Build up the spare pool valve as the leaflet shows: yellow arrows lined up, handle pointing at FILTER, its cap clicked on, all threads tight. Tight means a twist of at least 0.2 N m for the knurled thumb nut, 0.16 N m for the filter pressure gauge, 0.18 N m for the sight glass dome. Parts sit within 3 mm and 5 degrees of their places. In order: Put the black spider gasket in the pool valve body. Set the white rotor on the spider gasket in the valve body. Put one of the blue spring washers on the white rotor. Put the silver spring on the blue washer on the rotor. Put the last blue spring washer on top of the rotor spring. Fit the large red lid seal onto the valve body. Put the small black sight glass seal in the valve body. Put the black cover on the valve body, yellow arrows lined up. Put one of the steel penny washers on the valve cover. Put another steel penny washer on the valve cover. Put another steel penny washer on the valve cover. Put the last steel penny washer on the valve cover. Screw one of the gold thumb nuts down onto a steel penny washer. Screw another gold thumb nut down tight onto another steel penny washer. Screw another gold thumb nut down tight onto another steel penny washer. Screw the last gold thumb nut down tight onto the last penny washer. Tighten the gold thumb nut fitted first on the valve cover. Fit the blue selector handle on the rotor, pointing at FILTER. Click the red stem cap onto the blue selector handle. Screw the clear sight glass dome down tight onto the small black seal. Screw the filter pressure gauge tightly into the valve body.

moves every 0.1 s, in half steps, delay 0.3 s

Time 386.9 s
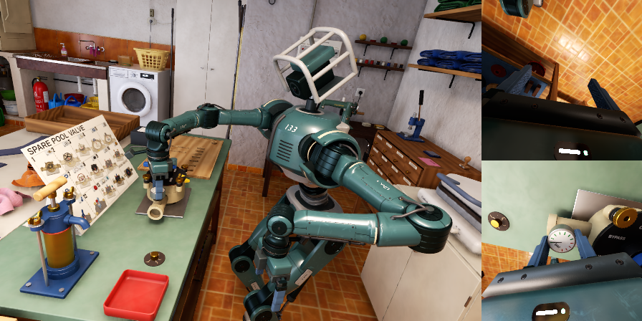C522 R447628463500600500469500595048e477576531 L537650392500600501527501404110e609581377

R502504502500624498500
R502504502502622498500
R502504502502622498500
R502504502500610498500
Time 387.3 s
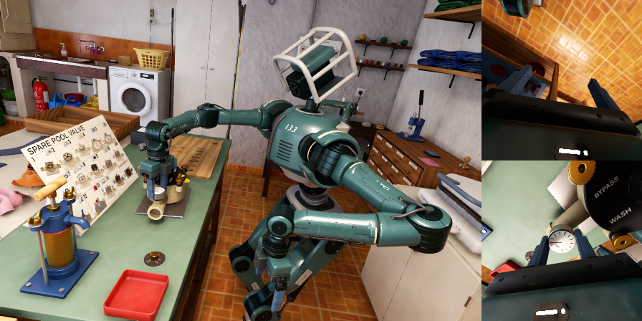C522 R447628463501600500555500584048e477576532 L537650392500600501527501404110e609581377

R502504502500590496500
R502504502500552496500
R502504502500520498500
hold
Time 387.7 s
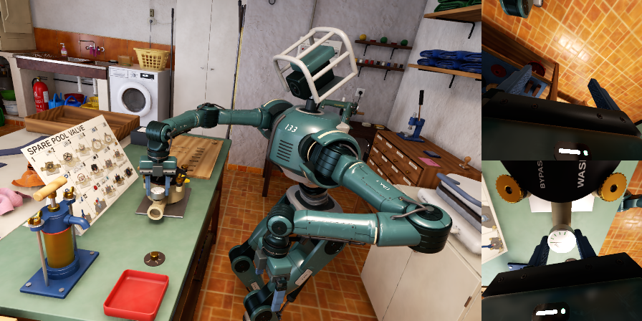C522 R447628463500600499599500514048e477575532 L537650392500600501527501404110e609581377

hold
R502504502500466498510
R502504502500428498500
R500502500500400498500
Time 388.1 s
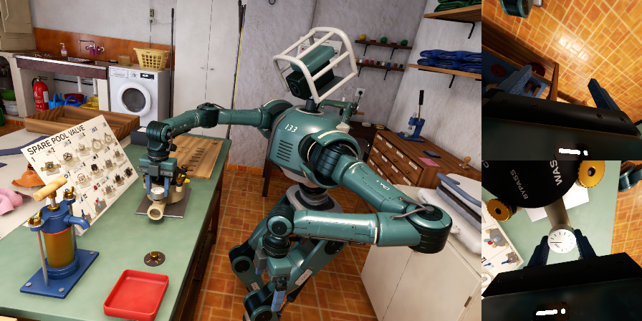C522 R447628463500600499600500491048e477575532 L537650392500600501527501404110e609581377

R500498498500388500500
R500498498498382500500
R500498500498384500500
R498498500498382500500
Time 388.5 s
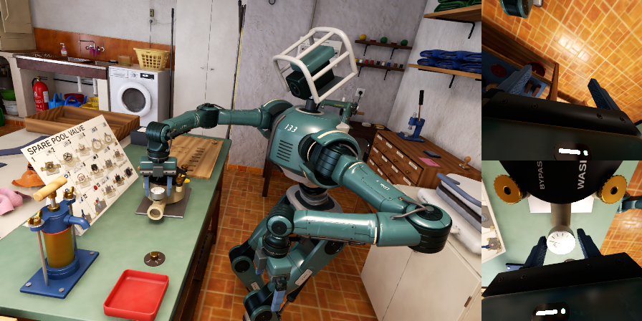C522 R447629463501600500594499534058e477576532 L537650392500600500527500404110e609581377

R500498500498382500500
R500498498498382502500
R500498500498382502500
R500500500498382500500
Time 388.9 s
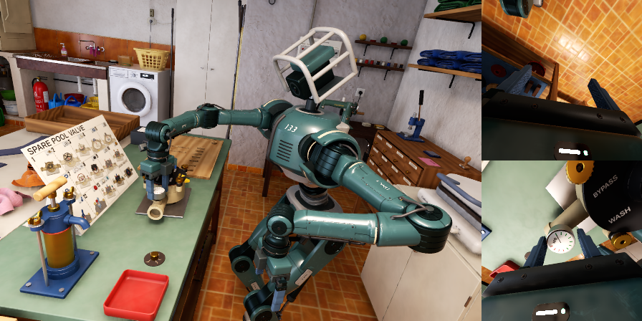C522 R447629463502600500536500593058e477576532 L537650392500600500527500404110e609581377

R500500500498382500500
R500500500498382500500
R500500500498382502500
R500500500498380502500
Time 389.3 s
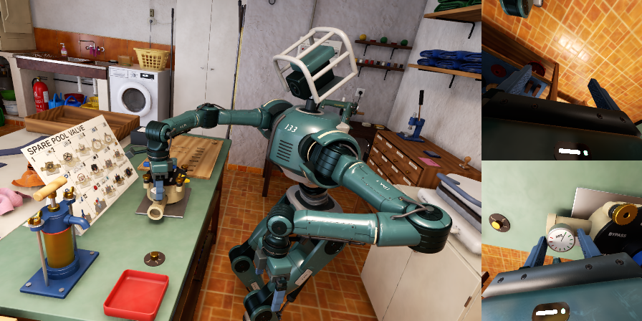C522 R447628463502600499453501588058e477576532 L537650392500600501527500404110e609581377

R500500500500382500500
R498500500500382500500
R500500500498382500500
R500500500498382500500
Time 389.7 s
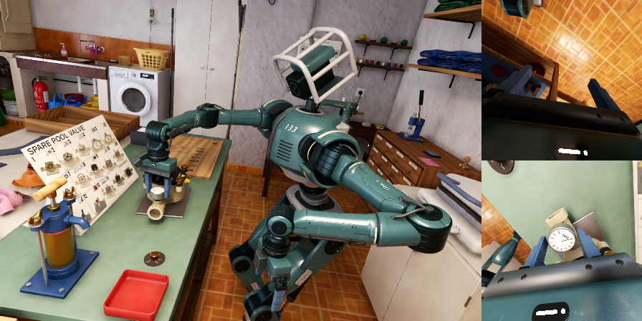C522 R447628463501600499403501522058e477576532 L537650392500600501527500404110e609581377

R500500500498384500500
R500500500498382502500
R500500500498382502500
R500500500500382500500
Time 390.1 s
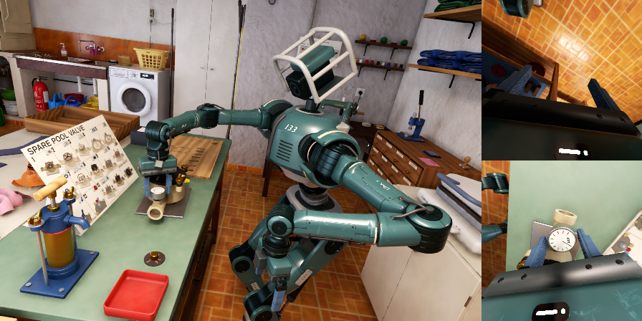C522 R447628463502600500419501441058e477576532 L537650392500600500527500404110e609581377

R500500500500382500500
R500500500498382500500
R500500500498384500500
R500502500498396500500
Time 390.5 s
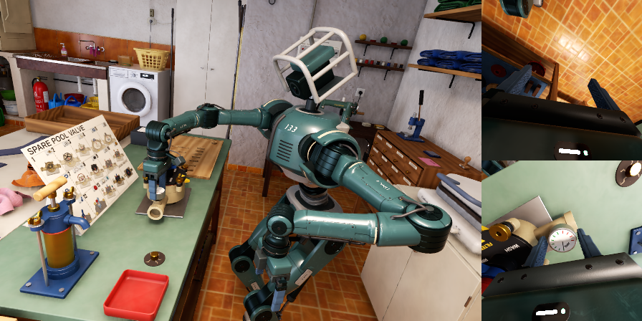C522 R447628463501600500491500400058e477576532 L537650392500600500527500404110e609581377

R500502500500420500480
R500500500500484500500
R500500500500552500500
R500500500502594500500
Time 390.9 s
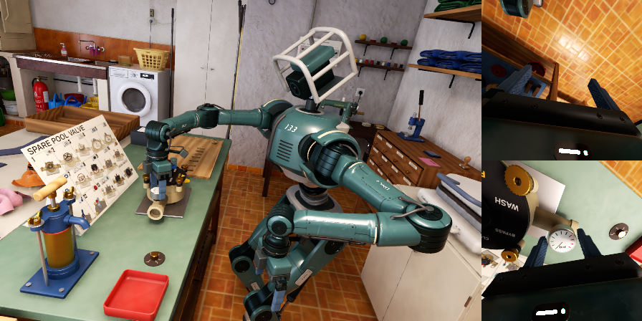C522 R447628463502600499567498425058e477576532 L537650392500600501527500404110e609581377

R498500500502612500500
R498500500502618500500
R498500500502618500500
R498500502502618500500
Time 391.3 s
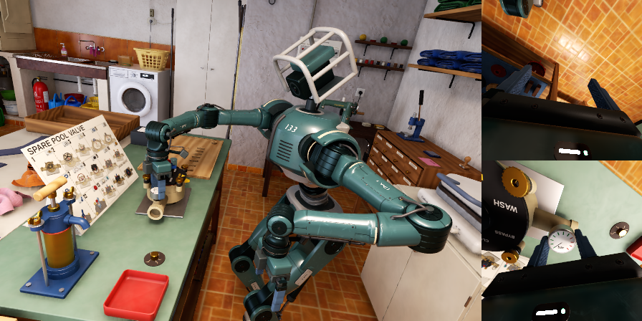C522 R447629463502600499550498413049e477576532 L537650392500600501527500404110e609581377

R498500502504618500500
R498500502504618498500
R498500502504618498500
R498500504504620498500
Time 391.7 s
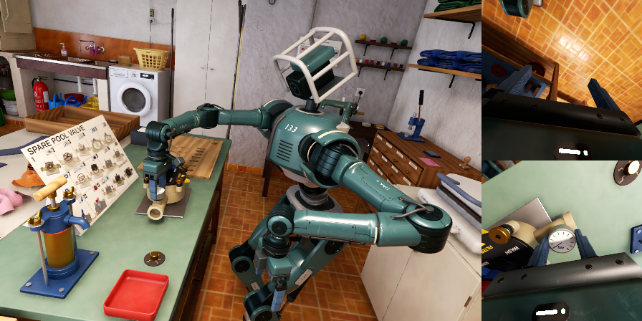C522 R447629463501600499468499405049e477576532 L537650392500600501527501404110e609581377

R500500504504620498500
R500500504504620496500
R500500504502618496500
R500500504502618496500
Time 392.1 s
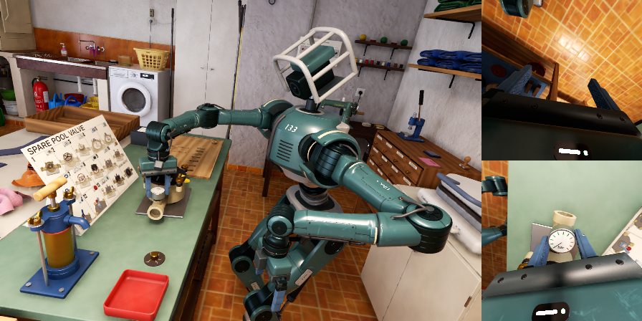C522 R447629463500600499404500473049e477576532 L537650392500600501527501404110e609581377

R502500504502618496500
R502500504502620496500
R502500504502618496500
R502500502500618496500
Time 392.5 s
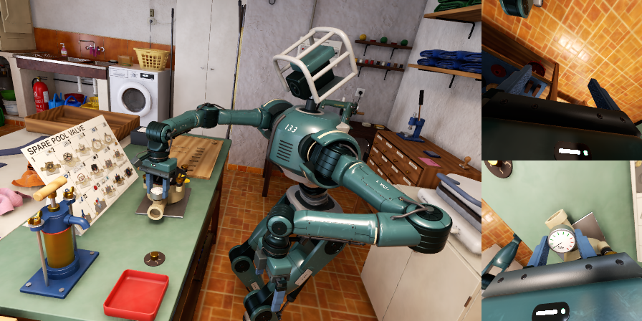C522 R447629463500600499411500545049e477575532 L537650392500600501527501404110e609581377

R502500502500618496500
R502500502500620496500
R502500502500618496500
R502500502500618498500
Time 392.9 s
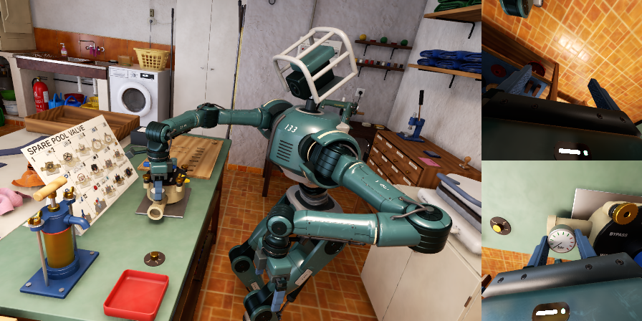C522 R446629463500600500476500597049e477575532 L537650392500600501527501404110e609581377

R502500502500618498500
R502500500500618498500
R502500500502616498500
R502500500502604498500
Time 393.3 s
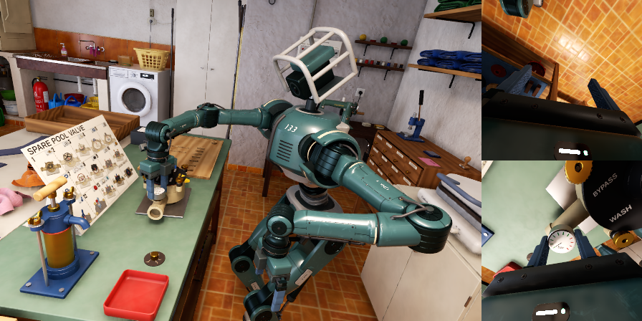C522 R447629463501600500558500581049e477575532 L537650392500600501527501404110e609581377

R502500500500584498500
R502500500500552498500
hold
hold
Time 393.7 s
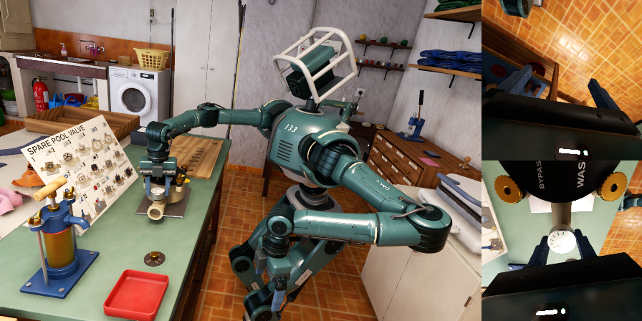C522 R447629463500600499600500506049e477575532 L537650392500600500527500404110e609581377

hold
R500500500500464498510
R500500500500426498509
R500500500500402498500
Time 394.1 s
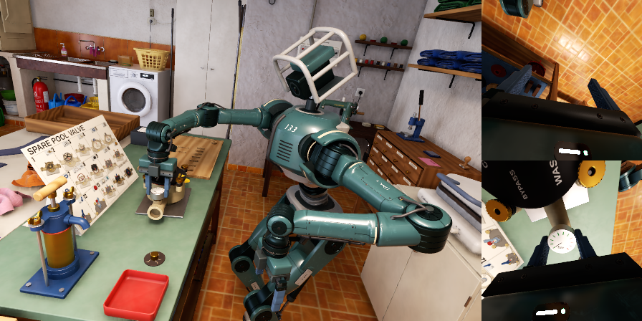C522 R447629463500600499600500491049e477575532 L537650392500600501527500404110e609581377

R500500500500390500500
R500500500498382500500
R500500500498382500500
R500500500498382500500
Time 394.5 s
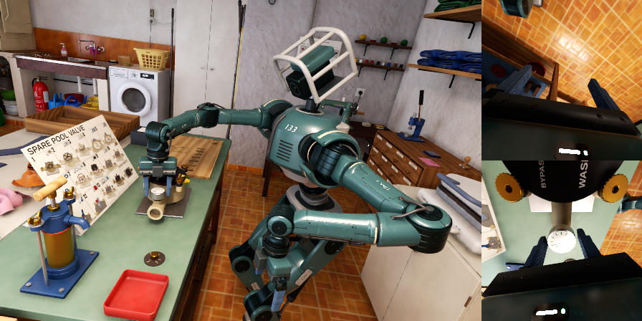C522 R447629463501600500594499534058e477575532 L537650392500600501527500404110e609581377

R500500500498382500500
R500498500498382502500
R500498500498382502500
R500500500498380502500
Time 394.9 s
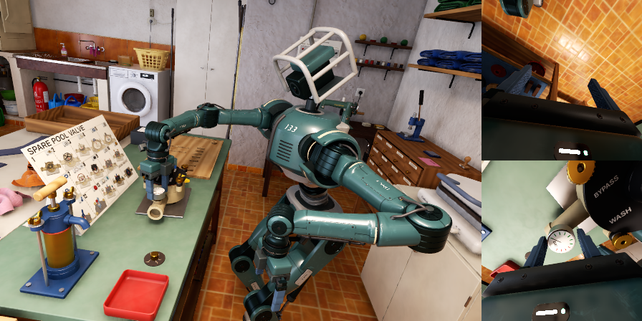C522 R447629463502600499536500593058e477575532 L537650392500600501527500404110e609581377

R500500500500380500500
R500500500500382500500
R500500498498382500500
R500500498498384500500
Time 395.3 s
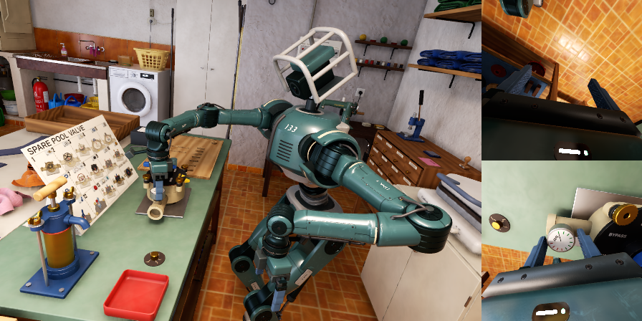C522 R447629463501600499453501588058e477575532 L537650392500600501527500404110e609581377

R500500500498382500500
R500500500498380500500
R500500500498382500500
R500500500498382502500
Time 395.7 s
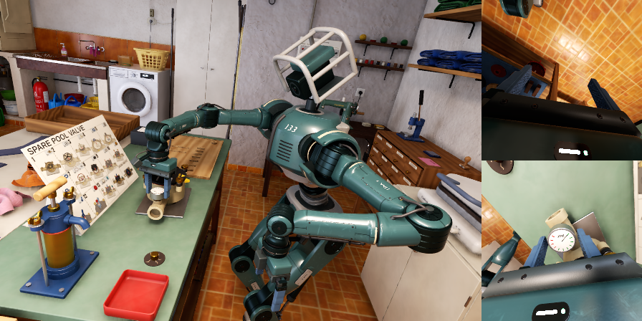C522 R447629463502600500403502523058e477576531 L537650392500600501527500404110e609581377

R500500500498382502500
R500500500498382500500
R500500500500384500500
R500500500500382500500
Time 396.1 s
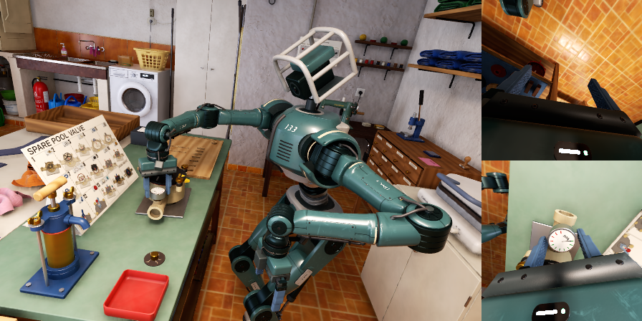C522 R447629463502600499419501441058e477576532 L537650392500600501527500404110e609581377

R500500500498382500500
R500500500498382500500
R500500500498384502500
R500500500498396502500
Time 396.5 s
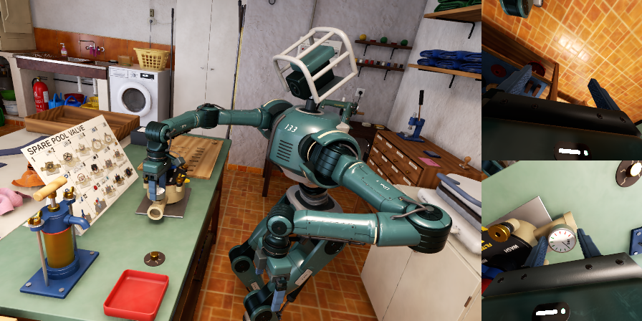C522 R447629463502600500492500400058e477576531 L537650392500600501527500404110e609581377

R500500500500420500480
R500500500500484500500
R500500500502550500500
R500500500502594500500
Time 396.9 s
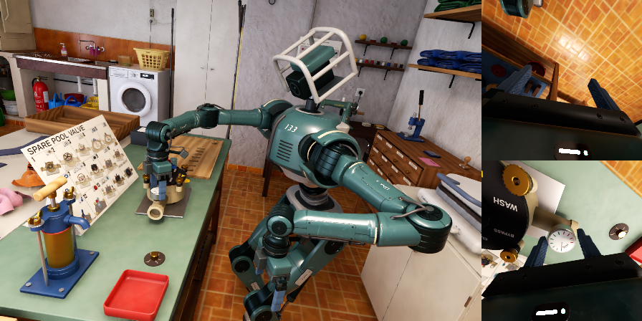C522 R447629463501600499572498431058e477576532 L537650392500600501527500404110e609581377

R500500500502612500500
R500500500502618500500
R500500500502618498500
R500500502502618498500
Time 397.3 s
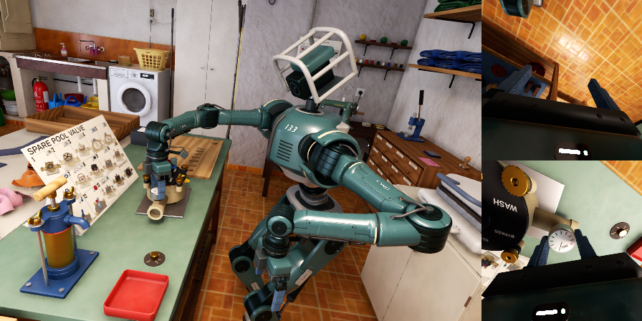C522 R447629463502600499550499414049e477576531 L537650392500600501527500404110e609581377

R500500502502620498500
R500500502504618498500
R500500502504618498500
R500500502504616498500
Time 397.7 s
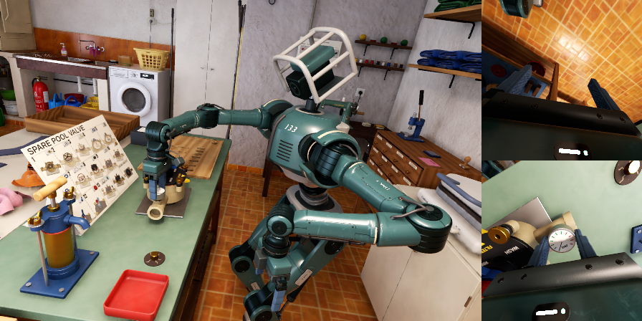C522 R447629463501600499467499405049e477576532 L537650392500600501527500404110e609581377

R500500502504618498500
R500500502502618496500
R500500502502618496500
R500500502502618496500
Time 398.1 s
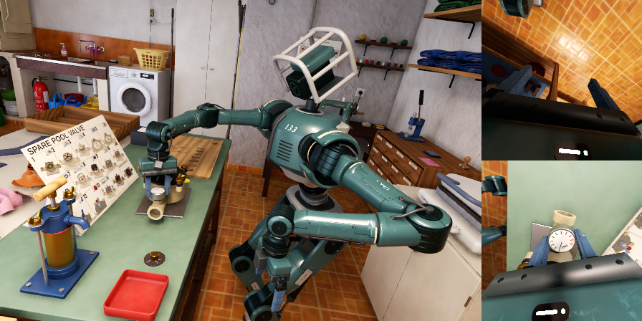C522 R447629463500600499407500462049e477576532 L537650392500600501527501404110e609581377

R500500502502620496500
R500500502500618496500
R500500502500618498500
R502500502500618498500
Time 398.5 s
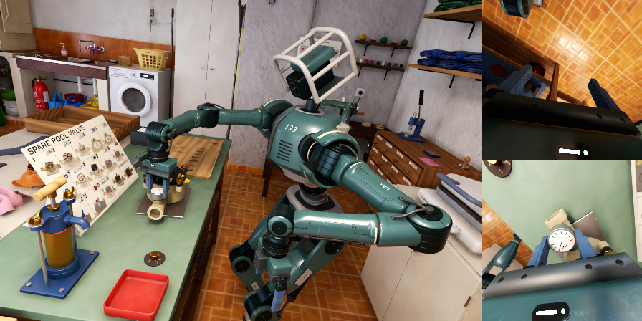C522 R447629463500600500411500546049e477575532 L537650392500600501527501404110e609581377

R502500502500616498500
R502500500500620498500
R502500500500618498500
R502500500500618498500
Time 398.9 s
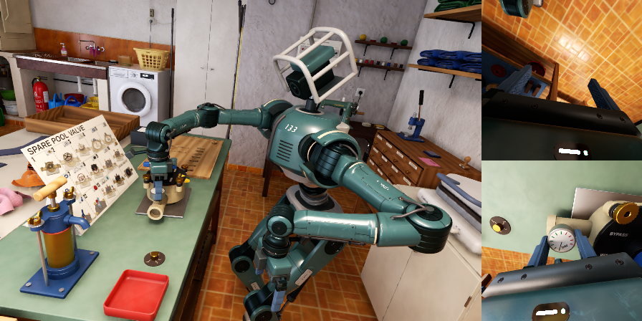C522 R447629463501600500476500597049e477575531 L537650392500600501527501404110e609581377

R500500500500616498500
R500500500500618498500
R500500500500616498500
R500500500500604498500
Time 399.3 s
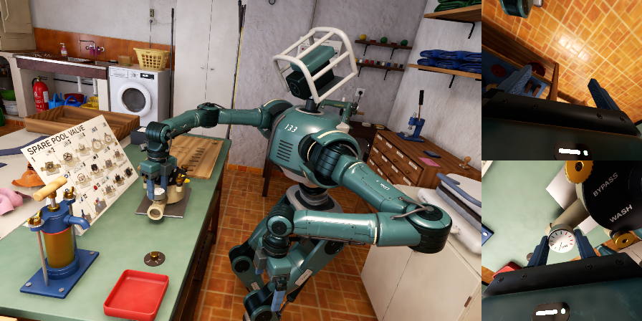C522 R447629463501600500558500582049e477575532 L537650392500600501527500404110e609581377

R500500500500586496500
R500500500500552496500
R500500500500520498500
hold
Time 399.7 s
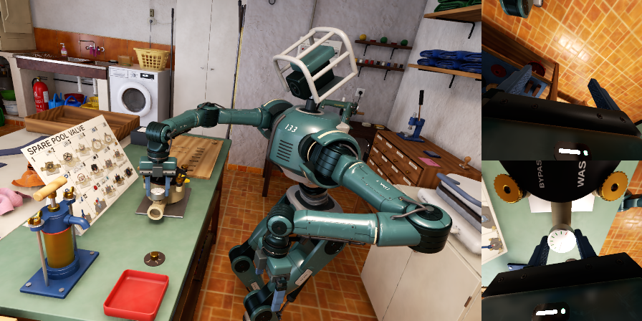C522 R447629463500600500599500514049e477575532 L537650392500600501527500404110e609581377

hold
R500500500500464498510
R500500500500428498500
R500500500500404498500
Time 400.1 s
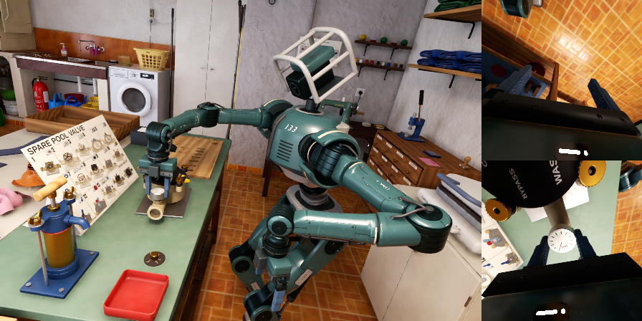C522 R447629463500600500600500491049e477574532 L537650392500600501527500404110e609581377

R502502500498392498500
R502502500498386500500
R500500500498384500500
R500498500498384500500
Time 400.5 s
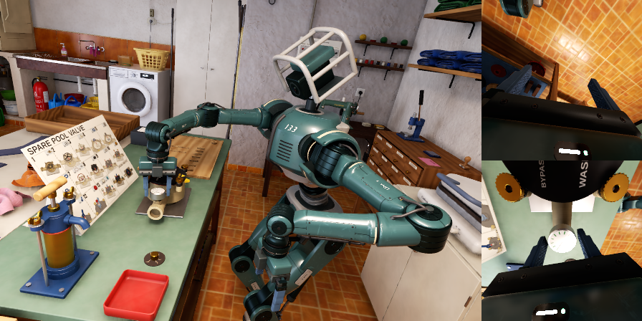C522 R447629463501600500594499533059e477575531 L537650392500600501527500404110e609581377

R500500500498384502500
R500500500498384502500
R500500500500384502500
R500500500500384500500
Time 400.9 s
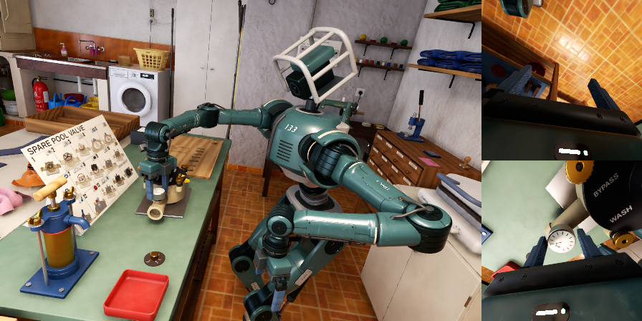C522 R447629463502600499539500592059e477575531 L537650392500600501527500404110e609581377

R500500500498386500500
R500500500498384500500
R500500500498384502500
R500500498498384500500
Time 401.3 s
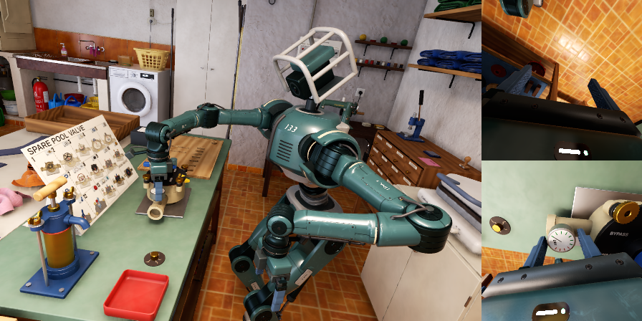C522 R447629463501600500457501590059e477575531 L537650392500600501527500404110e609581377

R500500500498384500500
R500500500498386500500
R500500500498386502500
R500500500500398500500
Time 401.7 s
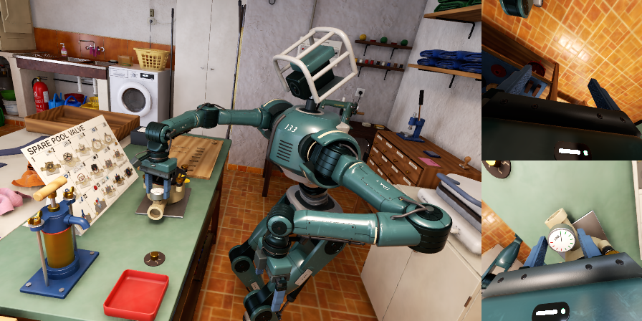C522 R447629463502600499404502528059e477576531 L537650392500600501527500404110e609581377

R500500500500422500480
R500500500500484500500
R500500500500548500500
R500500500500590500500
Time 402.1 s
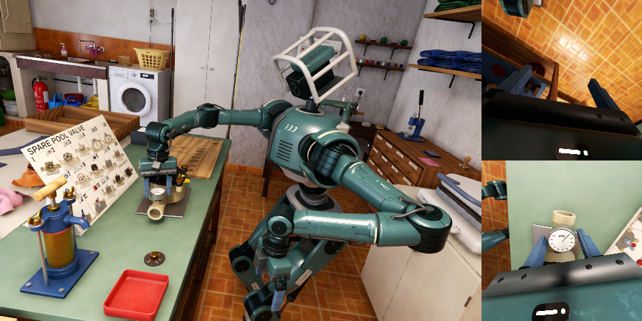C522 R447629463502600500413501451059e477576531 L537650392500600501527500404110e609581377

R500500500502608500500
R500500500502612498500
R500500500502612498500
R500500500502614498500
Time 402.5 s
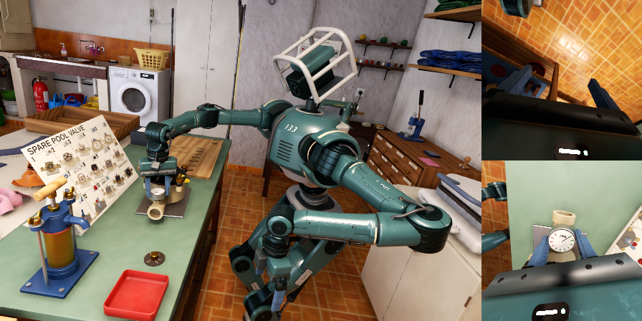C522 R447629463501600499405501469049e477576532 L537650392500600501527500404110e609581377

R500500500502614498500
R500500500502614498500
R500500500502612498500
R500500500502612498500
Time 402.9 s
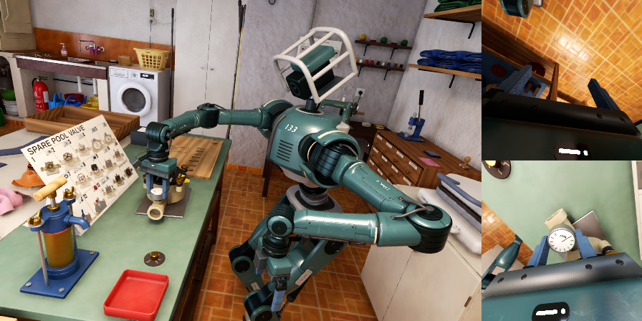C522 R447629463501600499412501547049e477575532 L537650392500600500527500404110e609581377

R500500500502614498500
R500500500502614498500
R500500500502612500500
R500502500500604500500
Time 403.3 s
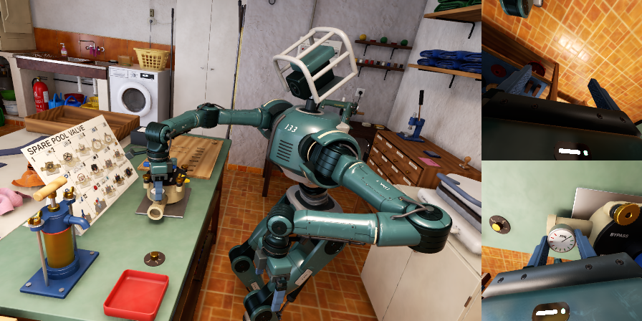C522 R447629463501600500474501597049e477575531 L537650392500600501527500404110e609581377

R500500500500588500500
R500500502500554500500
hold
R500500502502508500500
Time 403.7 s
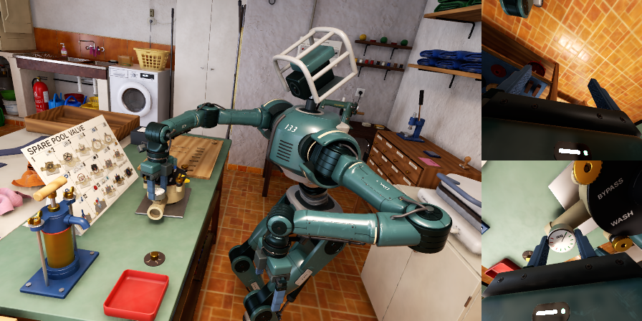C522 R447629463501600499548500588049e477575531 L537650392500600501527500404110e609581377

hold
hold
R500500502502528498500
R500500502502554498500
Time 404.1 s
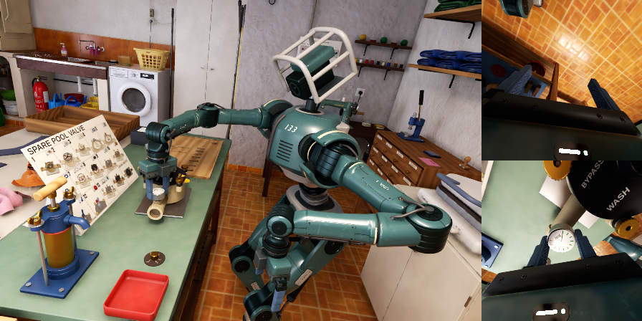C522 R447629463501600499566500575049e477575532 L537650392500600501527501404110e609581377

R500500502502566500500
R500500502502564500500
R500500502502544498500
hold
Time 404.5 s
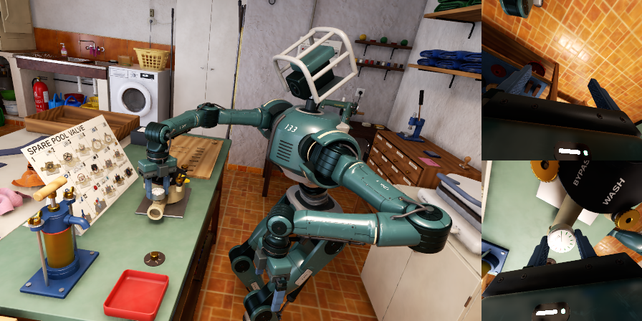C522 R447629463502600499578499562049e477575531 L537650392500600501527500404110e609581377

R500500500500506500500
hold
hold
R500500500500526500500
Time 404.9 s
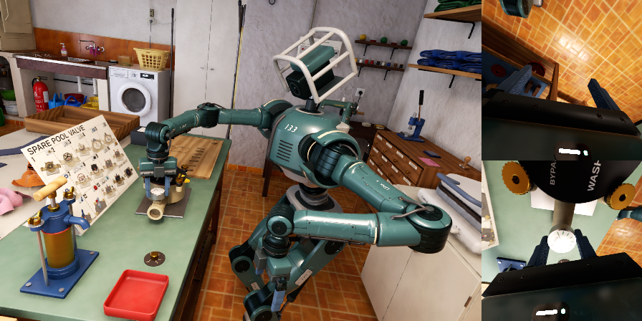C522 R447629463501600499593499537049e477575531 L537650392500600501527500404110e609581377

R500500500502552500500
R500500502502566498500
R500502502502566498500
R500502502502544498500
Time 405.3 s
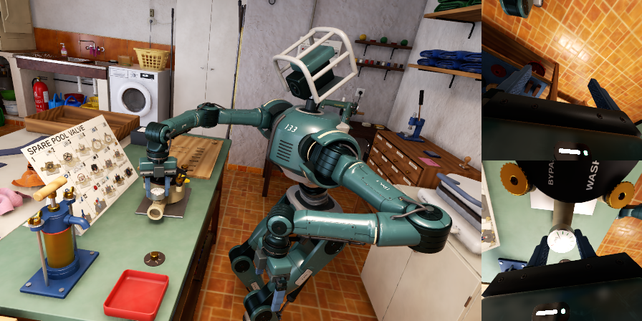C522 R447629463501600499595499532049e477575532 L537650392500600501527500404110e609581377

hold
hold
hold
R500500498500504498511
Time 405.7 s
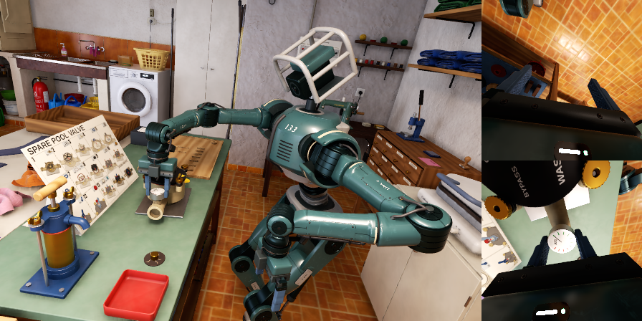C522 R447629463501600500600499493049e477575532 L537650392500600500527500404110e609581377

hold
hold
R502500500
hold
R500496502
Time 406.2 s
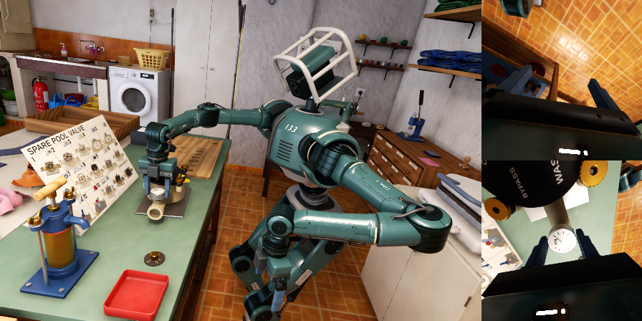C522 R447629463501600500600499492059e477575531 L537650392500600501527500404110e609581377

R500484500
R500466500
R500448500
R498432500
